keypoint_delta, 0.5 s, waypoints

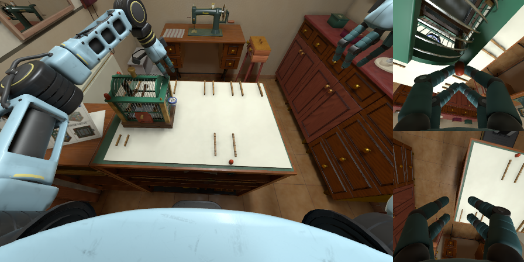R 453 212 387, 0 100 0, -99 0 -16, 32, tips 19 -24 131, 19 24 131, -19 24 131, -19 -24 131. L -122 342 526, 31 94 16, -48 1 88, 12, tips 19 16 131, 19 -12 130, -19 -4 131, -19 7 131. Base. Head 2 57. Camera 563, 0 84 54, 100 0 0

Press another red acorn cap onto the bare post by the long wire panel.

R500500500505500500496500498i500501500m500500500r500501500 L500508500506501490495501511t500469482i500543465m500542461r500459463 B500500500 E499500
